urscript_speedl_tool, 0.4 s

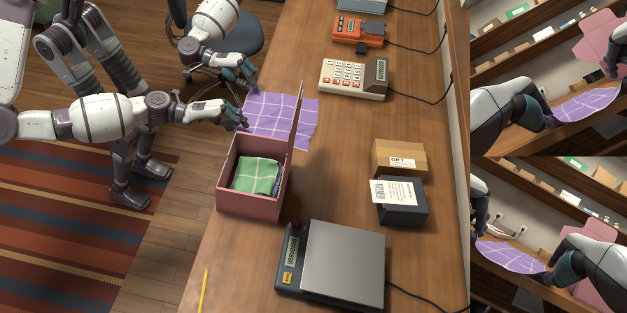R 6 962 972, 71 70 -7, 68 -71 -16, 0, tips 21 52 154, 22 91 155, 9 54 93. L 59 960 1176, 66 69 -30, -68 72 16, 0, tips 22 -49 154, 25 -68 156, 9 -54 93. Base. Camera 1743, 0 75 66, 100 0 0

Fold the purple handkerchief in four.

speedl(in_tool([0.000, 0.000, 0.000, 0.00, 0.00, 0.00]), a=5) # right
rq_move(255) # right
set_thumb([0.000, 0.004, -0.001]) # right
set_index([0.003, -0.019, -0.001]) # right
set_middle([0.000, 0.000, 0.000]) # right
speedl(in_tool([0.000, 0.000, 0.000, 0.00, 0.00, 0.00]), a=5) # left
rq_move(255) # left
set_thumb([0.003, -0.025, -0.008]) # left
set_index([0.005, 0.025, -0.009]) # left
set_middle([0.000, 0.001, -0.005]) # left
set_base([0.000, 0.000, 0.000])
